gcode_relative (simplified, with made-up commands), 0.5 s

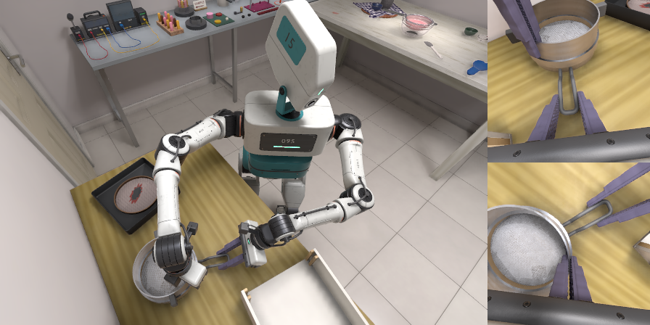R 599 -310 917, 0 0 -100, 43 90 0, 4. L 525 -220 874, 15 -66 -73, -98 -22 0, 35. Base. Camera 774 -159 1708, -62 0 -78, -3 100 2

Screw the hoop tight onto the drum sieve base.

T1 G91 G1 X-4.3 Y2.0 Z-1.0 A0.0 B0.5 C3.3 S32.2
T2 G91 G1 X0.0 Y0.0 Z0.0 A0.0 B0.0 C0.0 S1.0
